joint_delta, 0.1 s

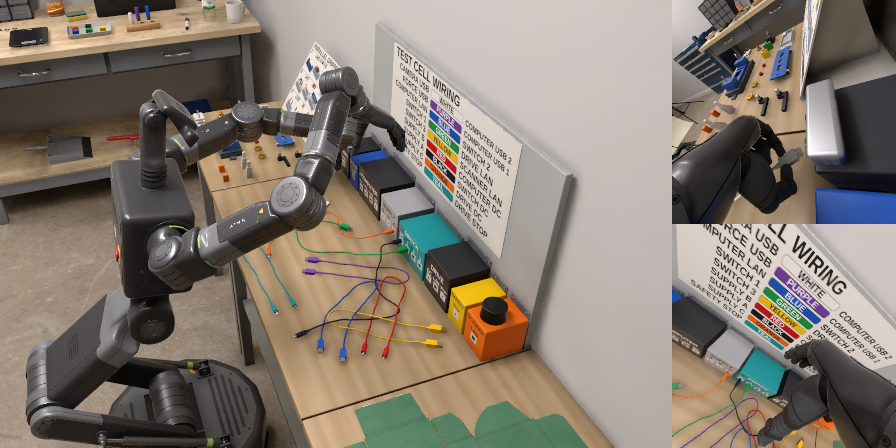R joints 130 22 -77 66 -100 97 -137, 594 -119 374, 0 0 -100, 100 0 0, 96, tips 15 -12 123, 21 106 124, 4 106 125, -13 107 122, -28 104 102. L joints 107 21 -110 47 79 -107 140, 638 331 45, 10 5 -99, 44 -90 0, 4, tips 18 -33 107, 18 -59 109, 7 -45 63, -10 -42 56, -22 -42 51. Torso joints 187. Base. Camera -3 -1412 1183, 29 75 -59, 93 -36 0

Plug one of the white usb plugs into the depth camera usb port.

R500500500501500500501500t500500500 L510528498561489510508496t502479486i505522484m500501501r500501501l501501500 B500500500
